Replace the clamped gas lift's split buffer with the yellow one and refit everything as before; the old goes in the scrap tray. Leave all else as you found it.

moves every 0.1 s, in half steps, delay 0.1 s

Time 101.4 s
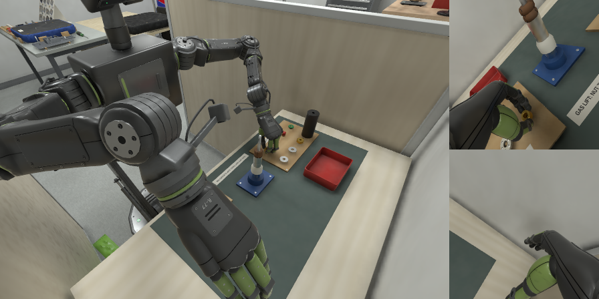C543 R500584283499600500576501435096t515488623i521606624m504606625r487607622l472604602e409554313 L541652416501600498448502586014t515468624i524440625m506437625r490458557l478459552e526586512

hold
Lt500498500m500502500
Lt501500500i500501500m500501500
L498496501t500502500i500498500m500498500
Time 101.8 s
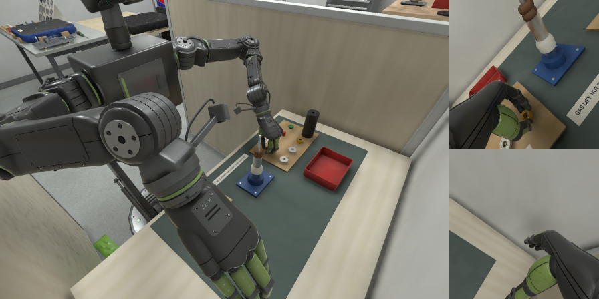C543 R500584282499600500576501435096t515488623i521606624m504606625r487607622l472604602e409554313 L541653416501600498448502586015t515469624i524441625m506437625r490458557l478459552e526586512

L498492501t500504500i500495500m500495500
L497472499i500495500
L496450498t500502500i500495500m500498500r500500501l500500501
L492428488t500506500i500491500m500495500r500502503
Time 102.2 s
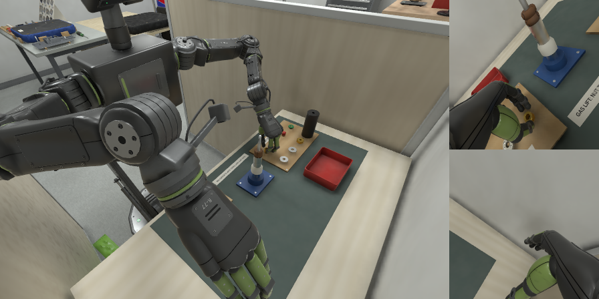C543 R500584283499600500576501435096t515488623i521606624m504606625r487607622l472604602e409554313 L541649415501600498448502586023t515472624i524436625m506432625r490458557l478459552e525585512

L488416474t500506500m500495500r500501506l501501505e513480480
L480416454t500506500e525482458
L473422439r500500504l500500503
L468426432l500500502
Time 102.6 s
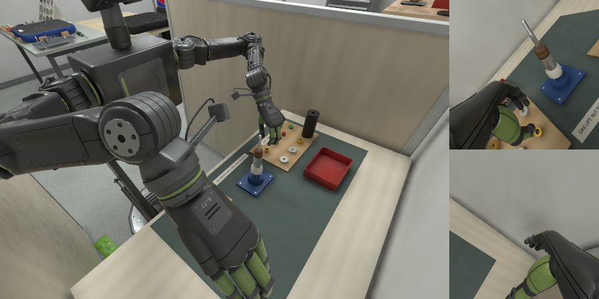C543 R500584283499600500576501435096t515488623i521606624m504606625r487607622l472604602e409554313 L538632408501600498448502586035t515478624i524428625m506427625r490460563l479460557e528581508

L467424431r500500502l500500502
L470424431r500500502
L470426431
L468426432l500501501
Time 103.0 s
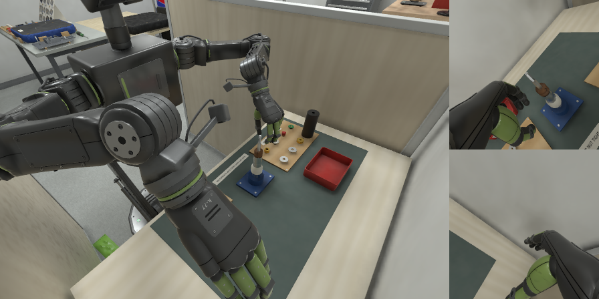C543 R500584282499600500576501435096t515488623i521606624m504606625r487607622l472604602e409554313 L531615391501600498448502586036t515479624i524428625m506427625r490460566l479460559e536577487

Re503498501 L471434436e513466416
L476480449e506484435
L482528464e504508462
L489556483
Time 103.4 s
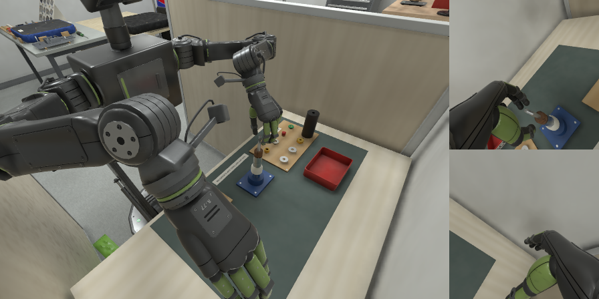C543 R500584282499600500576501435096t515488623i521606624m504606625r487607622l472604602e409553313 L526610380501600499448502586036t515479624i524428625m506427625r490460566l478461559e538574473

L498558497
L499546503
L499528503t500495501i500505501m500506500
L498512501t500497501i500504501m500503500
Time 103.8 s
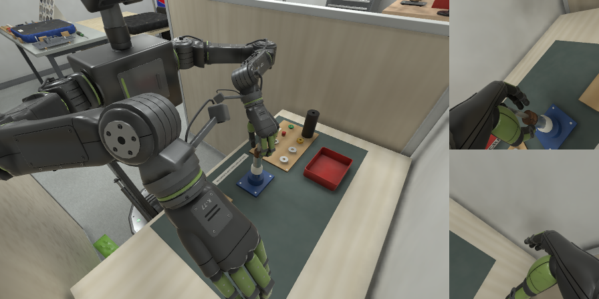C543 R500584282499600500576501435096t515488623i521606624m504606625r487607622l472604602e409553313 L526620379501600498448502586035t515478624i524428625m506428625r490460566l478461559e538579473

L498504501t500495499i499502499m500503499r500500499l501500499
Lt500496500i500506500m500505500r499500500l501500500
L499498503t500495500i500506500
L499498503t500497500i500504500r500500501
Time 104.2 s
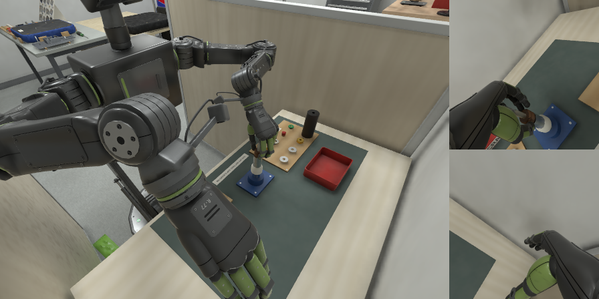C543 R500584282499600500576501435096t515488623i521606624m504606625r487607622l472604602e409553313 L526621379501600498448502586025t515474624i524433626m506433625r490460566l479461559e538580473

Lt500499500m500501500
Lt500496499i500502499m500503499r500500499
Lt500491498i500504499m500505498r500500497l500500498
Lt500490497
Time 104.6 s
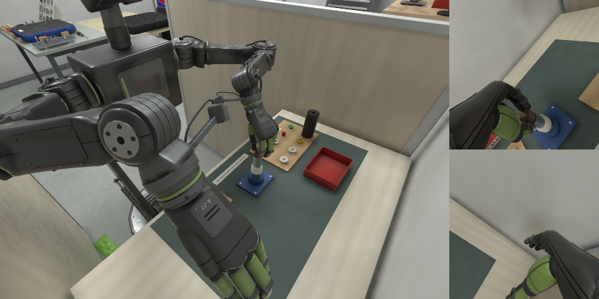C543 R500584282499600500576501435096t515488623i521606624m504606625r487607622l472604602e409553313 L526621379501600498448502586021t516472624i524438625m506435626r490460565l479461559e538580474

L499500503t500490497i499504499m500506498r500500497l501500497
Li499504499r500500497l501499497
Lt500491498r500500497
Lt499494499i500502500m499505499r500500497l500500498
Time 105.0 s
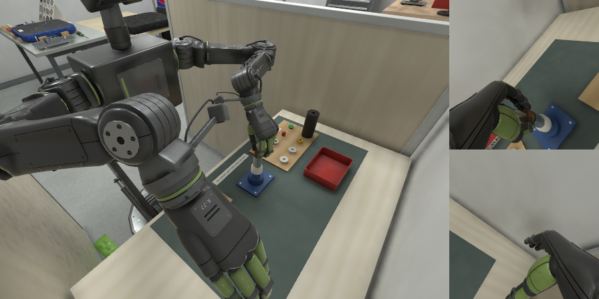C543 R500584282499600500576501435096t515488623i521606624m504606625r487607622l472604602e409553313 L526621379501600498448502586019t516471624i524438625m507435625r490460561l479460555e538580474

Lr500500497l500500498
L499492503l500500498
L499480503t500492498i499503499r500499498l500499498
L499460503t499493498i499502499m500504498
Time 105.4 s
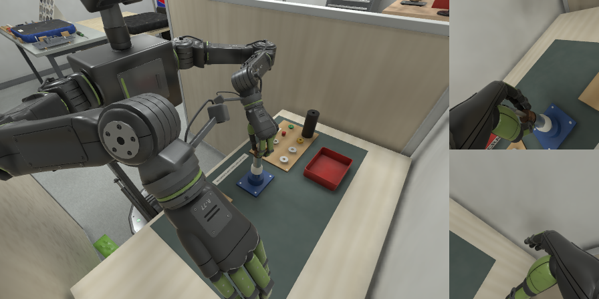C543 R500584282499600500576501435096t515488623i521606624m504606625r487607622l472604602e409553313 L526619379501600498448502586020t516472624i524438625m506435626r490460559l479460553e538579474

L499440503l500499499
L500426500t499492498i500503499m500505498r500499499l500499499
L500418500t499491498i500504499
L501412502t499492498r499499499l500499499e498452489
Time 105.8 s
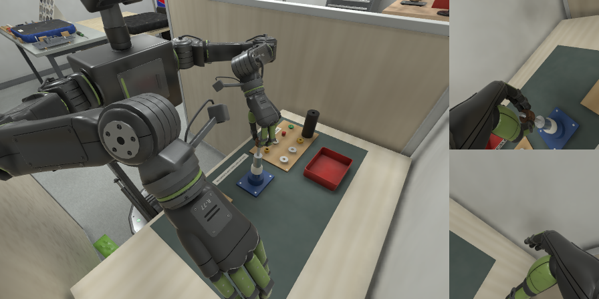C543 R500584282499600500576501435096t515488623i521606624m504606625r487607622l472604602e409553313 L526607379501600498448502586019t516471624i524438625m506435626r490459558l478459552e538575473

L499410503t499494499i499502500r499499499
L518428505
L550464511r500499500l500500501
L577498517i500502499m500504498
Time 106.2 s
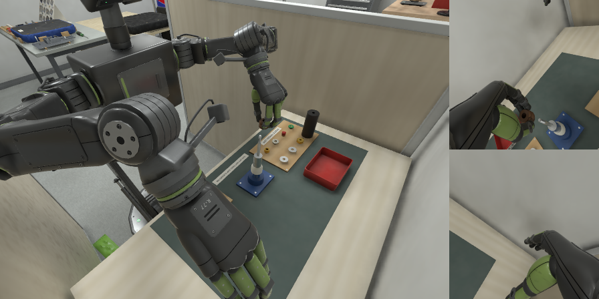C543 R500584282499600500576501435096t515488623i521606624m504606625r487607622l472604602e409553313 L529591380501600498449502586020t515472624i523439625m506435626r490458557l478458551e537566472

L590522521
L594534520t499492498
L594536520t499491497i500503499m500505498l501500499
L594536520t499490497r500500499
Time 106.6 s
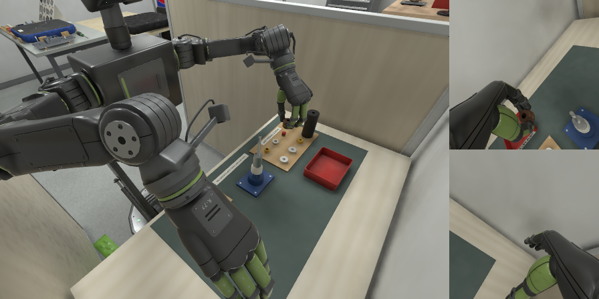C543 R500584282499600500576501435096t515488623i521606624m504606625r487607622l472604602e409553313 L550597384501600498449502586019t515471624i524439625m506435625r490457557l478458552e537571479

L594534520t500491498m500506498
L594534520i499503499r500499499
L594534520e501510502
L594534520
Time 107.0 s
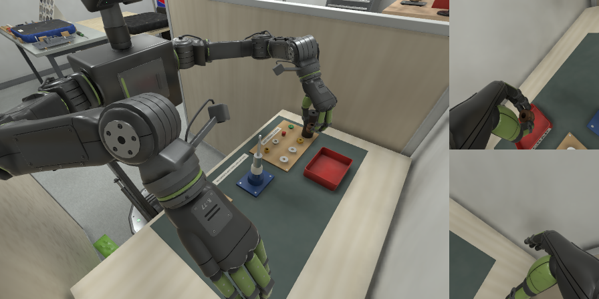C543 R500584282499600500576501435096t515488623i521606624m504606625r487607622l472604602e409553313 L571605389500600498449502586019t515471624i524439625m506435625r490457556l478458551e537575481

L593534519
L590540518
L586546519
L573560517
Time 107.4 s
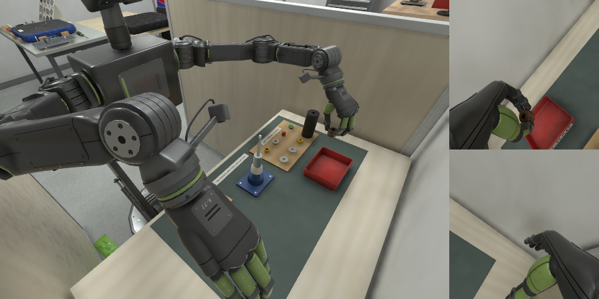C543 R500584282499600500576501435096t515488623i521606624m504606625r487607622l472604602e409553313 L589613392500600498449502586019t515471624i523439625m506435625r490457556l478458551e537577478

L555576512
L536586508501498497500
L515590505
L501578502t500492498m500505498
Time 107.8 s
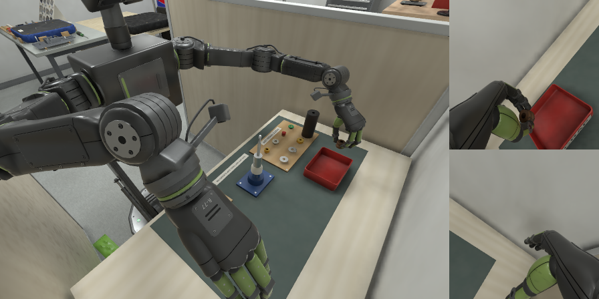C543 R500584282499600500576501435096t515488623i521606624m504606625r487607622l472604602e409553313 L600632395501600498448502586019t515471624i523439625m506435625r490457556l478458551e537586472

L498558501t500494499i500501500e496524493
L498532501r500500501e498510494
L496512500m500504499r500501501l500500501
hold
